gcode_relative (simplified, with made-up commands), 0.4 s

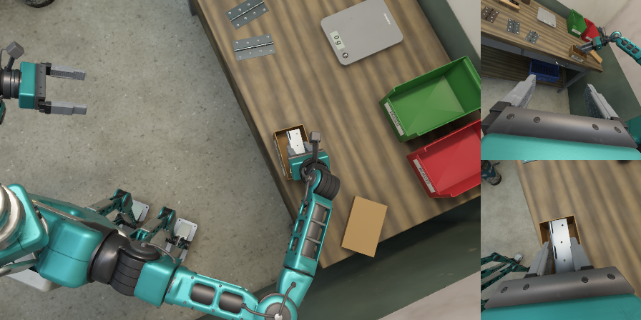R 458 -475 97, 46 31 -83, 56 -83 0, 37. L 366 64 271, 35 -79 -50, -78 -54 32, 94. Camera 228 -395 1106, 14 6 -99, 36 -93 0

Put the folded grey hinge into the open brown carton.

T1 G91 G1 X-5.4 Y-3.2 Z-3.0 A-0.1 B-0.1 C1.9 S30.0
T2 G91 G1 X0.0 Y-0.1 Z0.0
